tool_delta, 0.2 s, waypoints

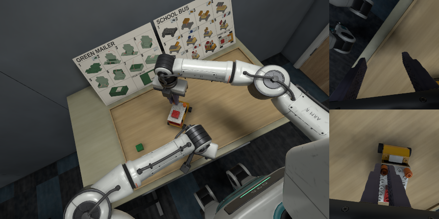R -74 680 339, 0 100 0, 94 0 -35, 14. L 11 717 109, 0 100 0, -94 0 35, 73. Base. Camera 811, -16 90 40, 98 17 0

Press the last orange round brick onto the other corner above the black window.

R500500501500500500486 L500500500 B500500500
